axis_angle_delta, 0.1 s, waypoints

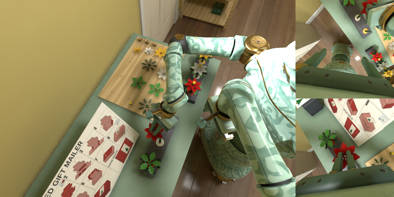R 604 -50 914, 44 23 -87, 46 -89 0, 14. L 411 28 1071, 0 0 -100, 0 -100 0, 110. Base. Camera 658 184 1696, -7 -45 -89, -97 24 -4

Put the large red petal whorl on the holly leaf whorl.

right position: -0.2 5.0 -0.3; rotation: 0.64 -0.12 -0.75 0.8; gripper: 1.0
left position: 0.0 0.0 0.0; rotation: -0.78 -0.62 -0.09 0.1
base: 0.0 -0.1 0.1
